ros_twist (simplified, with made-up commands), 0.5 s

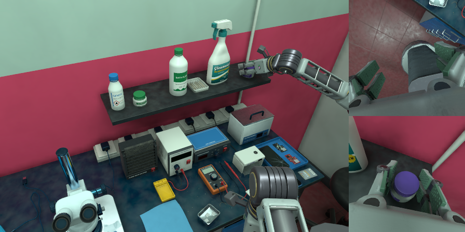R 570 -667 325, 66 -56 -51, -65 -76 0, 52. L 446 84 233, 0 0 -100, 0 -100 0, 112. Camera 520 442 882, 27 -74 -62, -94 -34 1

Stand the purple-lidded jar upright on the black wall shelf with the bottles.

right_twist: {linear: {x: -0.002, y: 0.002, z: -0.006}, angular: {x: 0.00, y: 0.00, z: 0.00}}
right_gripper: {position: 0.036}
left_twist: {linear: {x: 0.000, y: 0.001, z: 0.000}, angular: {x: 0.00, y: 0.00, z: 0.00}}
left_gripper: {position: 0.112}
